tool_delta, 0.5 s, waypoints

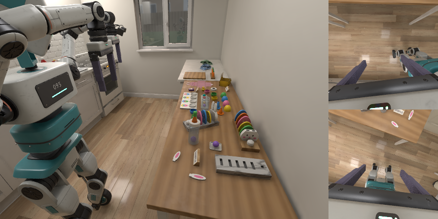R -248 209 639, 0 100 0, -5 0 -100, 128. L -323 208 1040, 0 100 0, -4 0 -100, 128. Base. Camera 591, -2 48 88, 100 4 0

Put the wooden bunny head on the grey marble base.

R502499501500500500500 L501499501500500500500 B619512613
